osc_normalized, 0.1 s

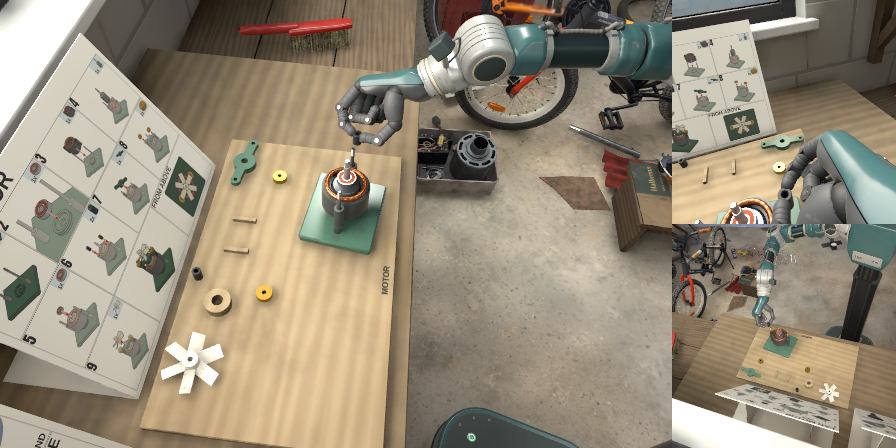R 527 -244 144, 20 65 -74, 95 -31 -1, 3, tips 18 34 106, 19 58 108, 6 44 64, -10 41 58, -22 41 52. Camera 365 280 721, 19 -53 -83, -93 -37 3

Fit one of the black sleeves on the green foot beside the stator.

[0.002, 0.013, 0.000, 0.000, 0.000, 0.000, 0.99, 0.000, 0.000, 0.000, 0.000, 0.000, 0.000, 0.000, 0.000, 0.000, 0.000, 0.000, 0.000, 0.000, 0.000, 0.000]
